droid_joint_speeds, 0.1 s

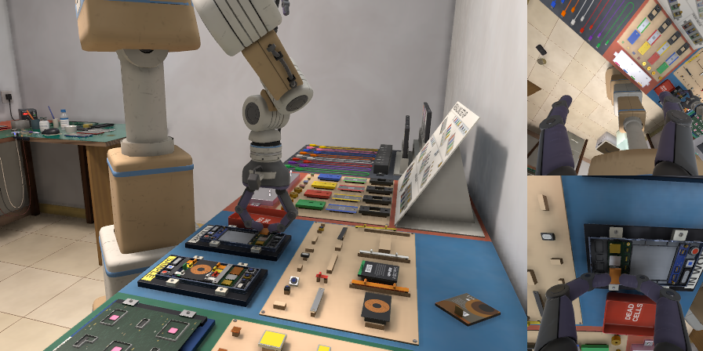R joints 1 55 -49 107 -52 -46 -30, 160 -349 825, 0 0 -100, -73 69 1, 10, tips 0 -14 130, 0 13 131. L joints 133 1 -116 81 -73 47 -103, 397 99 1287, 0 0 -100, 0 -100 0, 126, tips 0 75 146, 0 -74 147. Torso joints 685. Base. Camera -168 -1044 1145, 41 88 -26, 91 -42 0

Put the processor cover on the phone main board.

[-0.01, -0.02, -0.01, -0.06, 0.07, 0.01, -0.07, 1.00, 0.000, 0.000, 0.000, 0.000, 0.000, 0.000, 0.00, 0.00, 0.00, 0.00, 0.00, 0.00, 0.00, 0.00, 0.000, 0.000, 0.000, 0.000, 0.000, 0.000, 0.000, 0.000, 0.000, 0.00]
